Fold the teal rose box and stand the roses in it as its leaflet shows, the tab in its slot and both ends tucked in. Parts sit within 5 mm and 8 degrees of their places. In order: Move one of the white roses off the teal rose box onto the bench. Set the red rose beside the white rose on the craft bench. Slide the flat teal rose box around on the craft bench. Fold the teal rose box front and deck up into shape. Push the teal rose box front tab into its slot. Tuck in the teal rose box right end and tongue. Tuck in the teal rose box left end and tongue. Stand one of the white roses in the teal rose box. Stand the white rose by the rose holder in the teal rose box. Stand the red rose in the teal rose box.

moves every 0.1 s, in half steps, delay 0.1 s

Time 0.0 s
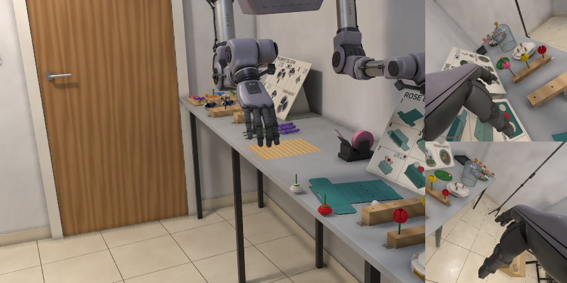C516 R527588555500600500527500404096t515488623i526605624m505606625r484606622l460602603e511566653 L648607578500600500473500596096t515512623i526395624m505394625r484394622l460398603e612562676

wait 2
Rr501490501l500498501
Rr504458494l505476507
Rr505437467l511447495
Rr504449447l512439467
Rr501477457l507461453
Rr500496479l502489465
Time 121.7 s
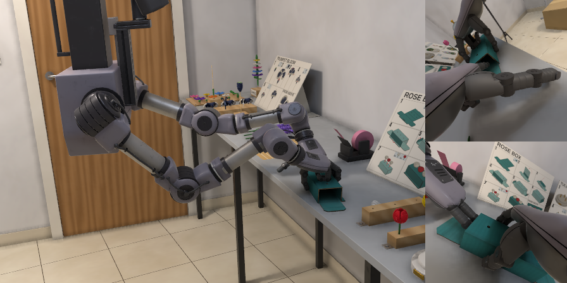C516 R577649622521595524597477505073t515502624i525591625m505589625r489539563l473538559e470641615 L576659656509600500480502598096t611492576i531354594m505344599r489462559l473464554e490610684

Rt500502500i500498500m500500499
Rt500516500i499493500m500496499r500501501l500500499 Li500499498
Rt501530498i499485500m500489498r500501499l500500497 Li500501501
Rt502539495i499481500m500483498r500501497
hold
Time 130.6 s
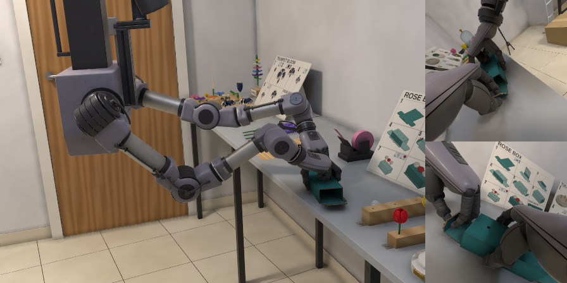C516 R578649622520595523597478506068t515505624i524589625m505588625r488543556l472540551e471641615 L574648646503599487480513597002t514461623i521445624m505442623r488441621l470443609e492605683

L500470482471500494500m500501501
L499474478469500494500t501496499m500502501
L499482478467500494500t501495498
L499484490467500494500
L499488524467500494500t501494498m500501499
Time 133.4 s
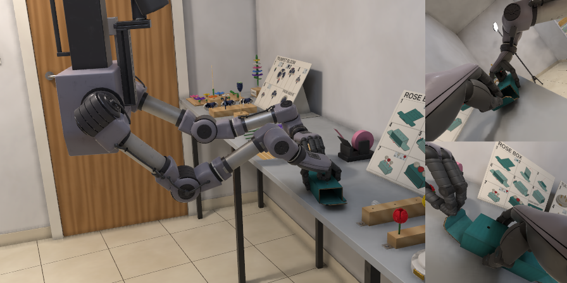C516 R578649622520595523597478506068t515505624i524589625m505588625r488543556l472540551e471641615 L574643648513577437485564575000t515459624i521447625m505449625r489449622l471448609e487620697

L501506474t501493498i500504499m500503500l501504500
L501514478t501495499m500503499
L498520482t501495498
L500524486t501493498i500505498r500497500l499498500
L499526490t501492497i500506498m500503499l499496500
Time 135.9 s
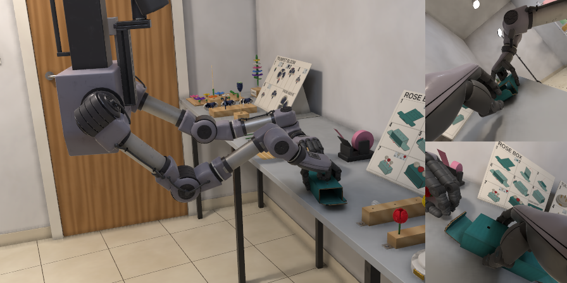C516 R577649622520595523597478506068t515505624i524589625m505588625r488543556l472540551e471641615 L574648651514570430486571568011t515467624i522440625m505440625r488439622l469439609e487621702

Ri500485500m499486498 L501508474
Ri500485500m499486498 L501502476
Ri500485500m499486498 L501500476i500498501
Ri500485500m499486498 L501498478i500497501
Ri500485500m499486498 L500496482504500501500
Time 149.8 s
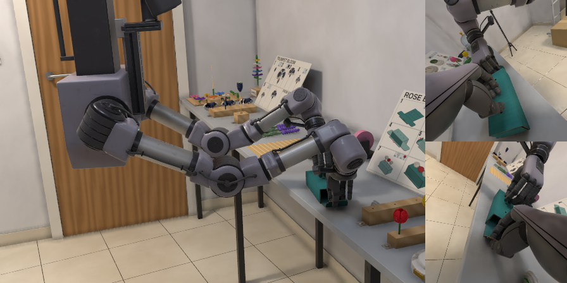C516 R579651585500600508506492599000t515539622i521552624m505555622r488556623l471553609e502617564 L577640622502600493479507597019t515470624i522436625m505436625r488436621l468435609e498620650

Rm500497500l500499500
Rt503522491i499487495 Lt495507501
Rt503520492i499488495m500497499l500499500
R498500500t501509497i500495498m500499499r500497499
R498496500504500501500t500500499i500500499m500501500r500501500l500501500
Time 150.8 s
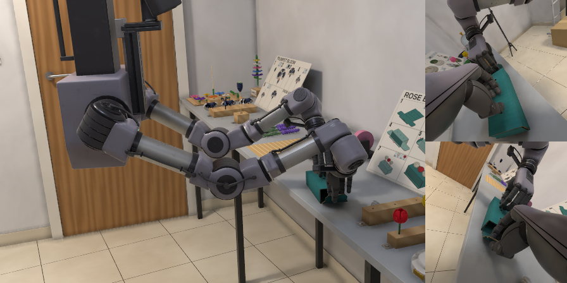C516 R579645588502597523506477597004t514535623i521552624m505555623r488556623l470554610e501619560 L577640622502600493479507597019t515470624i522436625m505436625r488436621l468435609e498620650

R497484524534500498500
R498488498534500498500
R501490462534500498500t501504499
R502498438534500498500
R503506434534500498500 Lt496508502
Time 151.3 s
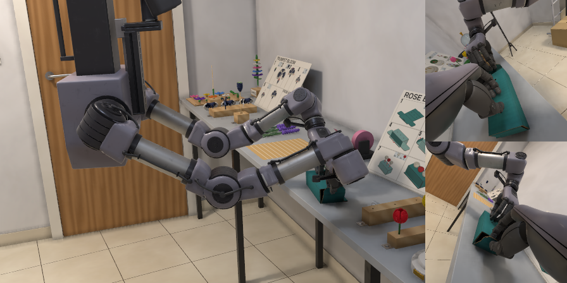C516 R579640588504585552505448585002t515537623i521553625m505555623r488557623l470554610e500620549 L577640622502600493479508597019t514470624i522436625m505436625r488436621l468435609e498620650

R500508454527500497500t500501500
R499504480t500498501i500505500m500502501r500503499l499503500
Rt500497502m500503502l499505500
Rt500497502i500505501m500504502l499505500
R498502500500500502500t500498501i500503501 Lt496507501
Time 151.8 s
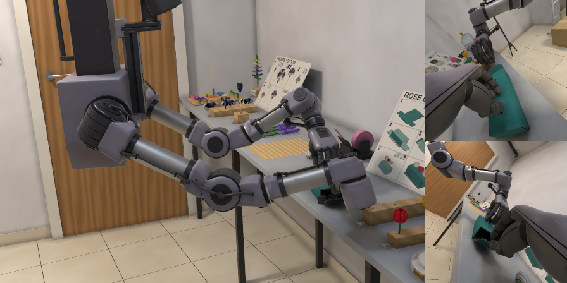C516 R579641580505577564505436577006t515536624i521557625m505557625r488559622l470559609e500618543 L577640622502600493479507597018t515470625i522436625m505436625r488436621l468435609e498620650

hold
R498502500t500503500i500498500m500498500r500497500l501496500
R500506502t500505500i500495500m500495500r500495500l501494500
R499510504r500495500l501494500 Lt497507501
R499510508t500505500i499495500m500495500r500494500l501496500
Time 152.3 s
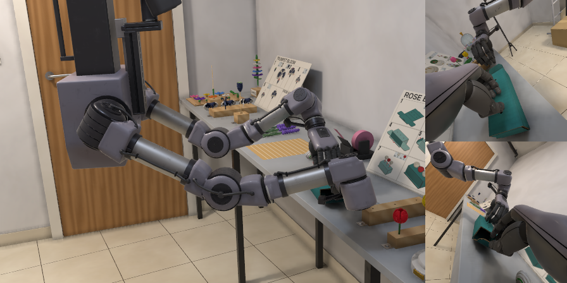C516 R579642580504577564505436576002t515539624i521556626m505555625r488556622l470555610e500618543 L577640622502600493479507597019t515470625i522436625m505436625r488436621l468435609e498620650

R497508508t500502500i500498500m500499500
R497508510t501508497i500495498m500498499
R496508512t502516494i499491496m500496498
R496502518t503520491i499488495m500494497
R495498522t502510497i499493498m500497499
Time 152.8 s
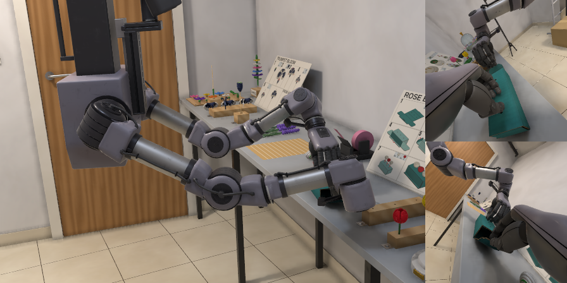C516 R579643583504577564505436577000t514544623i521552625m505552625r489551622l471553610e500619545 L577640622502600493479508597019t515470624i522436625m505436625r488436621l468435609e498620650

R494502528t502510497r500496500l501496500
R496508530t503517493i499488496m500494498
R497516526t503518492i499487495r500500499l500500499
R495522520t503516493i499488495r500502500l500501499
R496526514t503517493m500494497r500499500l500499500
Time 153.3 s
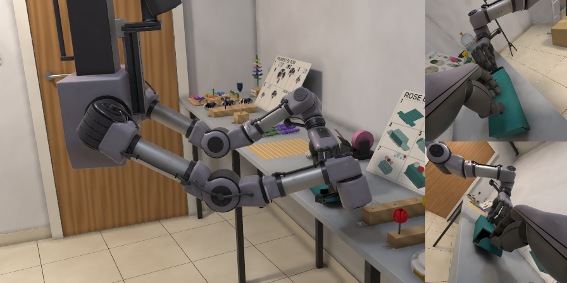C516 R579644589504577564505436577000t514546623i521552626m505551625r489549621l471550609e499621549 L577640622502600493479507597019t515470624i522436625m505436625r488436621l468435609e498620650

R497526510i499488495r500501500l500502500
Rt503518492i499487495
R496506503t503517492i499488495r500502500 Lt497506500
Rt503516493
hold
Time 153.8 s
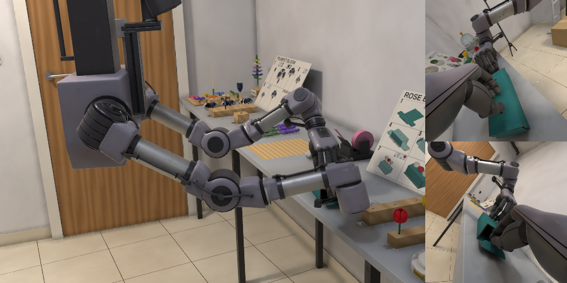C516 R579648591504577564505436577000t514546623i521552626m505551625r489550621l471552609e499622549 L577640622502600493479507597019t515470624i522436625m505436625r488436621l468435609e498620650

hold
Rt502507497i499493498m500497499 Lt497506502
R496502498t501500500i500497499m500499500
Rt501499500i500497499 Lt497505502
Ri500498499
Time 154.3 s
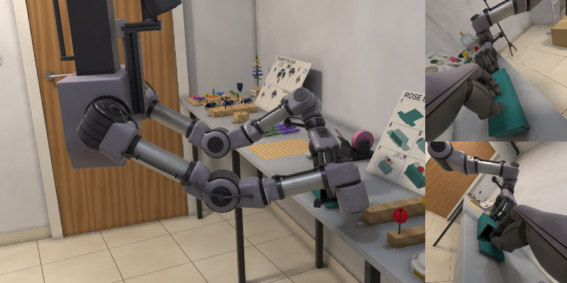C516 R579648590504577564505436577000t514544624i521553626m505552626r489551622l471552609e499622549 L577640622502600493479508597019t515470624i522436625m505436625r488436621l468435609e498620650

Rt501502499
Ri500497499
Ri500497499
Rt500502499m500499499
R497492492502500500500t500500499i500499499m500500499r500502500l500501500
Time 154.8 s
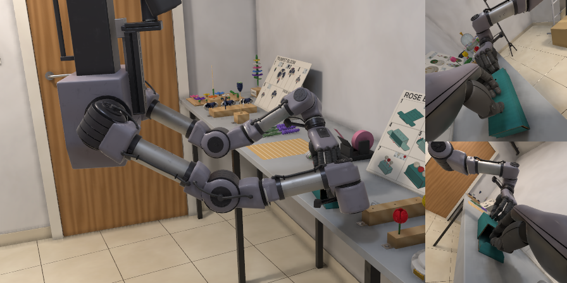C516 R579648590504577564505436577000t514543623i521553626m505551626r489551622l471552609e499622549 L577640622502600493479508597019t515470624i522436625m505436625r488436621l468435609e498620650

R499480480504500499500t500495500i500504500m500504500r500505500l499505501 Lt498505502
R500478466506500499500t500490500i501511501m500508500r499508500l499506500
R499484458508500499500t500490501i501509501m500508500r499508500l499505500
R500498452508500501500i500505500l499505500
R500510452508500501500i500500499 Lt497506501
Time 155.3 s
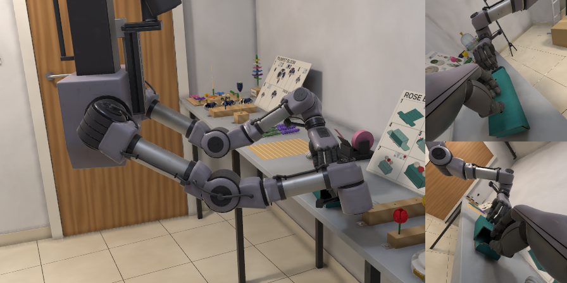C516 R579644582505573568505432573012t514533624i522562626m505559625r488560622l469559609e500618543 L577640622502600493479508597018t515469625i522436625m505436625r488436621l468435609e498620650

R500510466508500499500t501500500
R498506486
R496502498500500500500 Lt497506501
Rt500501501i500499500
hold
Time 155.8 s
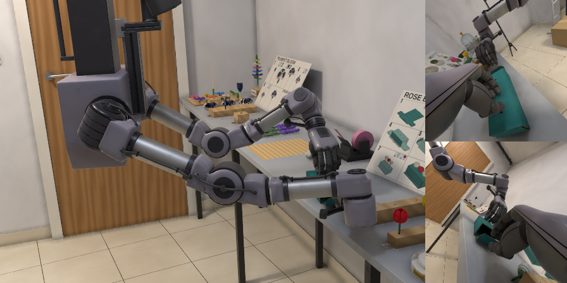C516 R579645578505571571504429570012t515533624i522561625m505560625r488560622l469561609e502614541 L577640622502600493479508597018t515469624i522436625m505436625r488436621l468435609e498620650

R498502500
R497514506
R496532514504500501500 Lt498507501
R495532522
R495512524 Lt498507501
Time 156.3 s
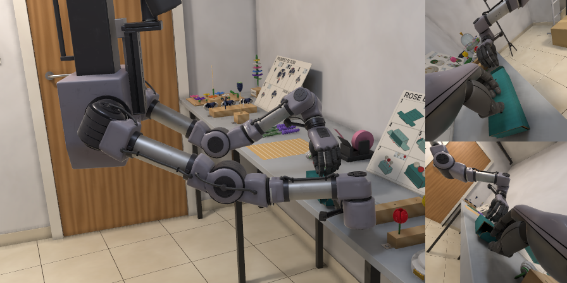C516 R579649580505569572505428569011t515534625i522560625m505560625r488560622l469561609e504610543 L577640622502600493479507597018t515470624i522436625m505436625r488436621l468435609e498620650

R495504524
R493502523
R495502524
R495502524i500503501
R495498522
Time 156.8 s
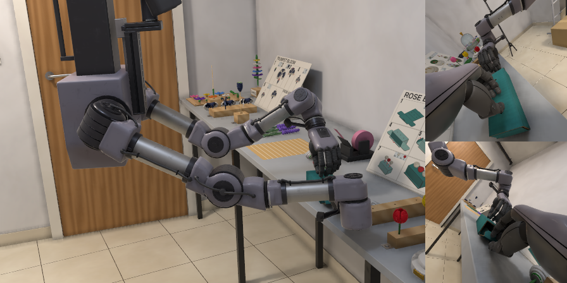C516 R579650585505569572505428569010t515534625i521558625m505560625r488560622l469561609e501618545 L577640622502600493479508597019t515471624i522436625m505436625r488436621l468435609e498620650

R496490518496500499500 Lt498506501
R496488518
R496488516496500501500t500501499i500499499
R496494512i500499500 Lt498505502
Rm500500501
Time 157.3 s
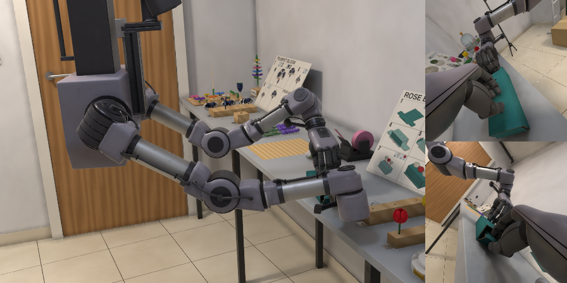C516 R579647590505572570505430572012t515533625i522560625m505560625r488560622l469561609e499622548 L577640622502600493479508597019t515470624i522436625m505436625r488436621l468435609e498620650

hold
hold
hold
R499500504502500500500t501500500i500498500m500499500r500499500l500499500
R501496508506500499500t501505499i500496499m500498499r500496500l501496500
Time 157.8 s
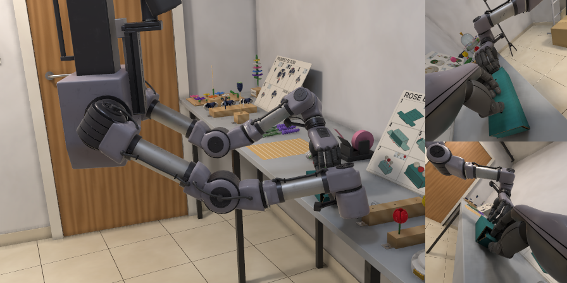C516 R579646590505571570505430571012t515533624i522560626m505560626r488560622l469561609e499622548 L577640622502600493479508597018t515470625i522436625m505436625r488436621l468435609e498620650

R499492510t501508498i500495498m500497499r501493500l501493500
R497492506504500501500t500510497i500495498
R498490504506500501500t500510497m500497499 Lt498506501
R498490504510500499500t500506498i500498499m500499499
R497494506510500499500t500503500i500499500 Lt498507501
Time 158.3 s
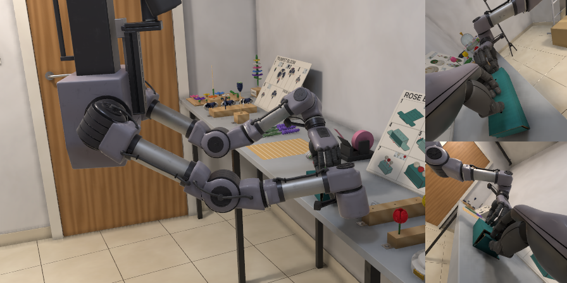C516 R579644592505567574504426567001t515539623i521554624m505556624r489553622l470554609e499621548 L577640622502600493479508597019t515470624i522436625m505436625r488436621l468435609e498620650

R497500508t501502500r500499500
R497500508504500501500
Rt501504499i500499500m500499500l500499500
Rr500499500
Lt498505501
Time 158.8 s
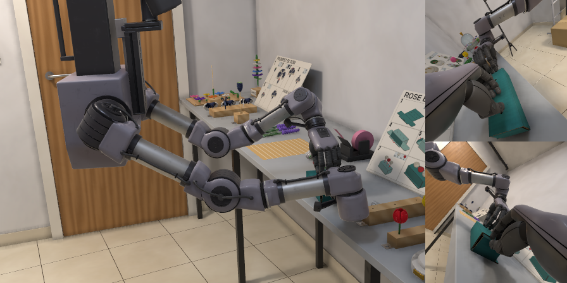C516 R579643593505564576504423564001t515538623i521552624m505556624r489553622l471554609e499621548 L577640622502600493479508597019t515471624i522436625m505436625r488436621l468435609e498620650

hold
R499500504t500501500i500503501m500502501r500503500l499503500
R501498504t500496500i501508501m500505501r499508500l499505500
R503498508t500492501i501511502m500507501r499510500l498508500
R504498513t500492501i501512502m500506501r499508500
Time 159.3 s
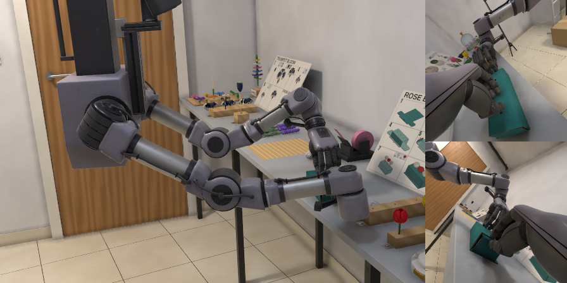C516 R580643593505564577504423564010t515534624i521558624m505560625r488559621l470558609e500620548 L577640622502600493479508597019t515470624i522436625m505436625r488436621l468435609e498620650

R502500512t500494501r499506500l499506500 Lt499505501
R500502512t500497500i500502500r500503500l499505500
R498504512
R496504512
Rt500502500
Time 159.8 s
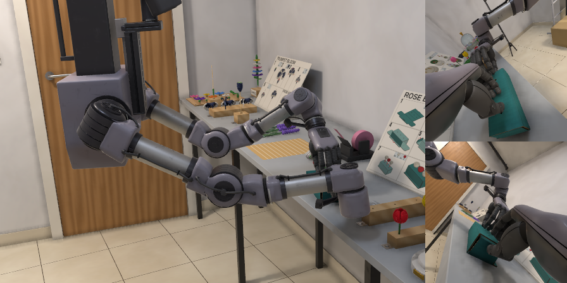C516 R580642596505564576504423564022t515527625i522564625m505564626r488564622l468565609e501619550 L577640622502600493479508597019t515470624i522436625m505436625r488436621l468435609e498620650

Rt500503500
Lt499504501
Rt499504499
hold
hold
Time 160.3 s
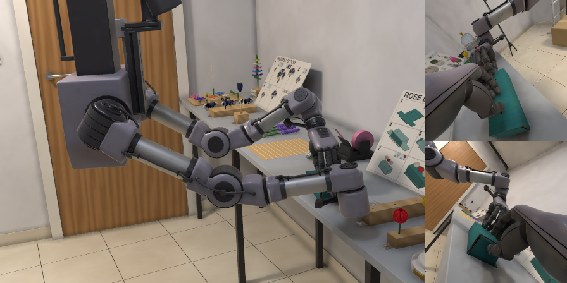C516 R580642596505564576504423564021t515528624i522564625m505564626r488564622l468565609e501619550 L577640622502600493479508597019t515470624i522436625m505436625r488436621l468435609e498620650

R497502508t500504500
R497502510
hold
Rt500504499
Rt500504499
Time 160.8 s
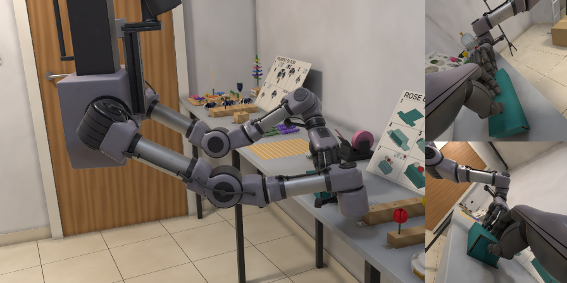C516 R580642597505564576504423564020t515529625i522564625m505564626r488564622l468565609e501619550 L577640622502600493479508597019t515470624i522436625m505436625r488436621l468435609e498620650

Lt499504501
R496502501498500500500t500504499
R498496488494500499500
R499490474490500501500 L494520499
R498474469484500502500t500501500 L494504499t500504502
R497464475480500501500t500498501 L494484497
R496458483478500501500 L496452499
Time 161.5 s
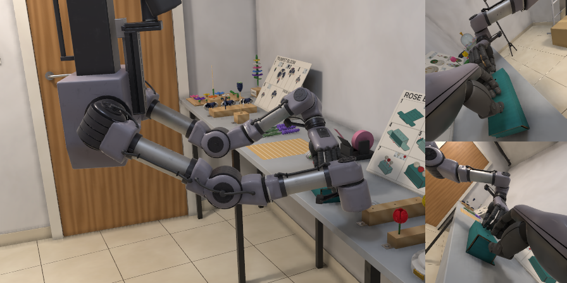C516 R580638591505573569505431572017t515532624i522564625m505564626r488564622l468565609e500620548 L576639622501600492479508597021t514473625i522436625m505436625r488436621l468435609e499619650

R498458488480500501500t500498500 L500428502t500499499
R501474494488500500500 L504448501t500497499
L500482500
L498500500
L498502500
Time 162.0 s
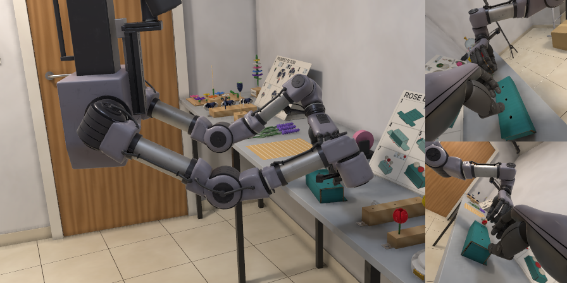C516 R580632589504579561505439579019t515530624i522564625m505564626r488564622l468565609e501619549 L576629622502600492479508597020t515471625i522436625m505436625r488436621l468435609e501615650

hold
hold
R502500500
L500500500
R502500500
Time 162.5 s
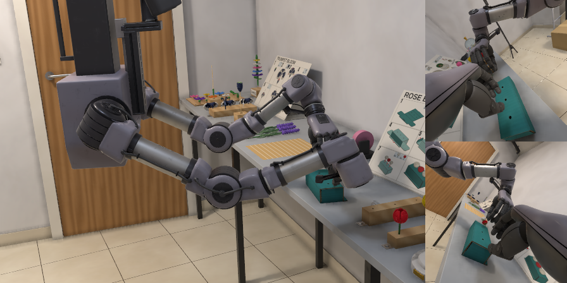C516 R580632589504579561505438579019t515530624i522564625m505564626r488564622l468565609e501619549 L576629622502600492479508597019t515471625i522436625m505436625r488436621l468435609e501615650

hold
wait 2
Lt500501500i500498501m500499500
Lt500510502i501488503m500493502r500505498l500501500
Lt500524502i502473503m500479503r501518485l503513495
Lt500533500i503468500m500471503r502525465l505527478
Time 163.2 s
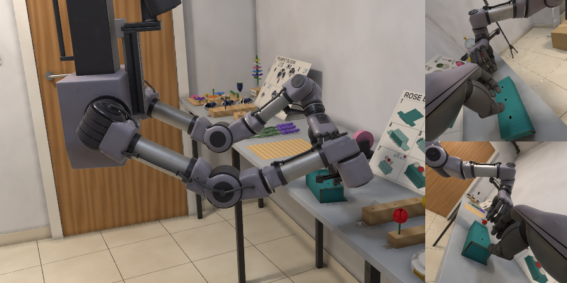C516 R580632589504579561505438579019t515530624i522564625m505564626r488564622l468565609e501619549 L577629622502600492479508597040t515480627i523422629m505428627r488443617l469438608e501615650

Lt500532496i503472496m500470499r501519455l505525462
Lm500476497r500504464l502513459
Lm500486497r500499483l500502473
Lr500500494l500500490
Lr500500496l500499496
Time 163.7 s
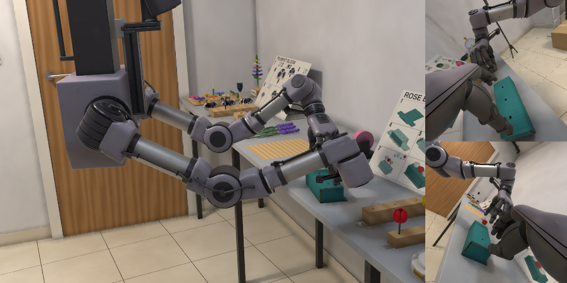C516 R580632589504579561505438579019t515530624i522564625m505564626r488564622l468565609e501619549 L576629622502600492479508597096t515512623i526395624m505394625r489460570l473463561e501615650

hold
hold
R484486468496514501500 L505492527493486505500t500492502i500503501m500503500
R468470435493530505500 L507484555489470509500t500488502i499506501m500506500
R456464420491536505500 L505484573489464511500t500486501i499509501m500509500
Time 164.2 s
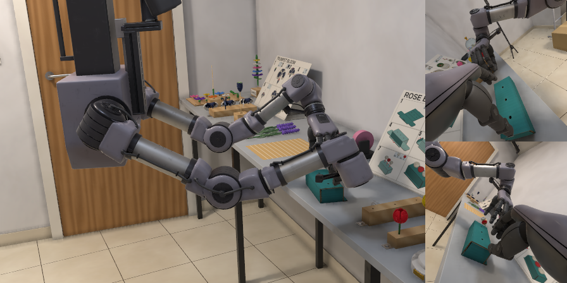C516 R579630585508580559511440579019t515530624i522564625m505564626r488564622l468565609e496626544 L577627625500599489472511596096t515509624i526396625m505395625r489460566l473462559e501617654

R456462420491536505500 L503486571489464511500t500488500i499510500m500510500
R460460420491536505500 L507486569489464511500t500490500i499510500m500511500
R462460422491536505500 L509488568489464511500t500495500i499510500m500511500
R460462422491536505500 L507490569487464510500t500495500i499509500m500511500
R458464422491536505500 L505494571486464512500t501488500i500502500m500502500r500500499
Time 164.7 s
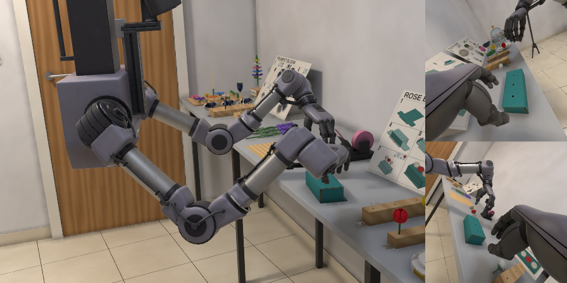C516 R567619561524586545543449575019t515530624i522564625m505564626r488564622l468565609e480635525 L579623645496597476439516577063t515492624i524414626m505413625r489460566l473462559e500622668

R458462422491536505500 L505496571488464513500t500499500m500501500
R462462422491534505500 L507498568489466511500t500501500i500501500m500502500
R464462423491534505500 L507504568489466511500t500495499i500505499m500505499
R465466429491532505500 L505508569489464511500t501482498i499510500m500510499r500500497l500500497
R477480457496520503500 L503512569489464511500t500501500i500500499m500501500r500500501l500501500
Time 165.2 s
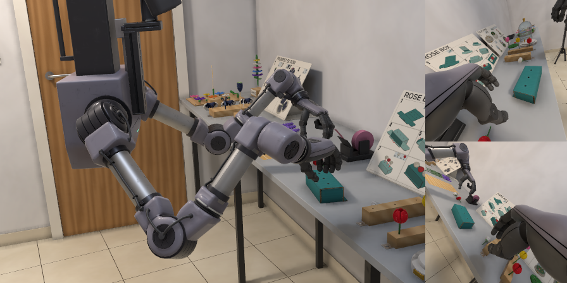C516 R557609540532590529567457560019t515530624i522564625m505564626r488564622l468565609e465629502 L580623663496593464415516551047t515481624i524419625m505419625r489460565l473462559e496626683

L505514569489464511500i500499500r500500501l500500501
L507516569489466511500i500496500l500500502
R502500502 L507520571489464511500t500505500
L505526569489464511500
L503528567489464511500
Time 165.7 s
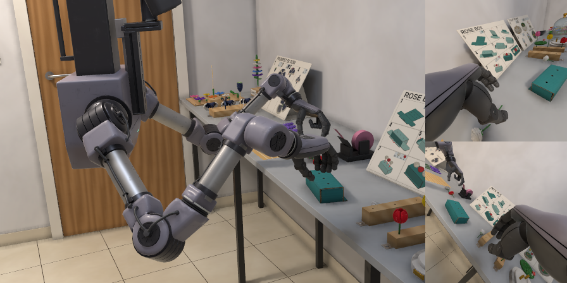C516 R556608538532590528569457558019t515530624i522564625m505564626r488564622l468565609e463627499 L582627680499589454403511523056t515489624i524417625m505418625r489460566l473462560e490630695

L503528567489464511500
L505532571489464511500
L505532569489464509500
L504532563489466509500
L501518538493480505500
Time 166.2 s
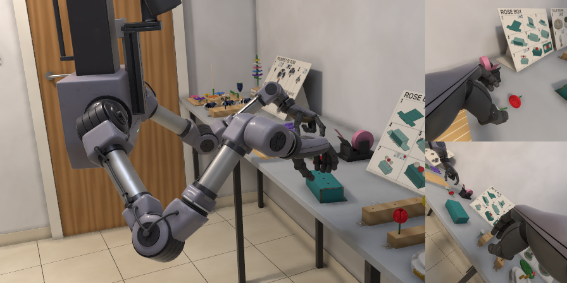C516 R556608538532590528569457559019t515530624i522564625m505564626r488564622l468565609e463627499 L583635698508584446401502489057t515489624i524417625m505418625r489460566l473462560e484632705

L500508516
hold
hold
hold
hold
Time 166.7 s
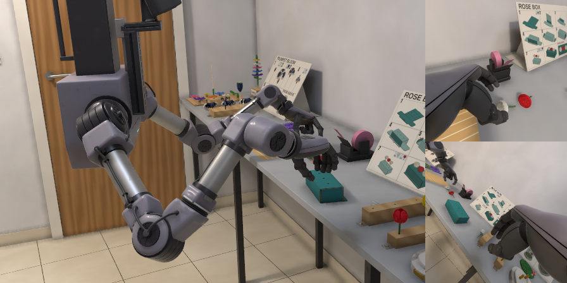C516 R556608538532591528569457559019t515530624i522564625m505564626r488564622l468565609e463627499 L584637701509583445401500483057t515489624i524417625m505418625r489460566l473462560e483632706

hold
R498500498
hold
L498500500
hold
hold
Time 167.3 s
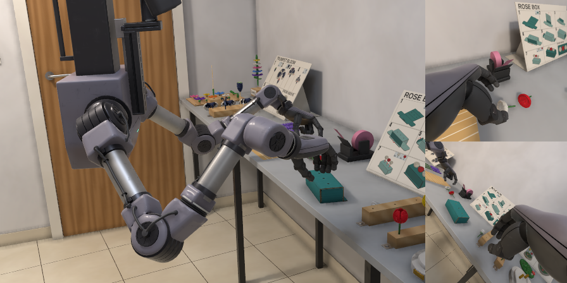C516 R556608538532591527569457559019t515530624i522564625m505564626r488564622l468565609e463627499 L583637701509583445401500484057t515489624i524417625m505418625r489460566l473462560e483632706

L503532494500504500500
L506562489500508500500
L504568484
L502552486500502500500
L501528494
